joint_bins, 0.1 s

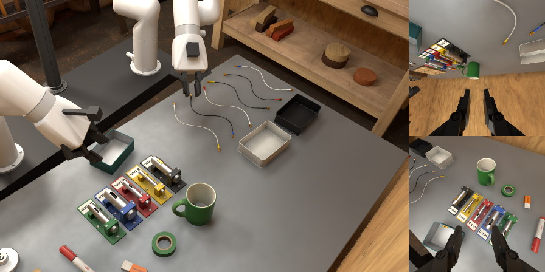R joints -121 66 127 158 -54 39 15, 434 -246 1011, 54 38 -75, 51 -85 -6, 50. L joints 73 -29 -56 152 -59 -2 -148, 470 91 1011, 57 -54 -61, 65 76 -7, 22. Camera 964 -620 1736, -35 58 -73, 80 60 9

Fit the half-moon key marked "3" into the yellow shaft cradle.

done
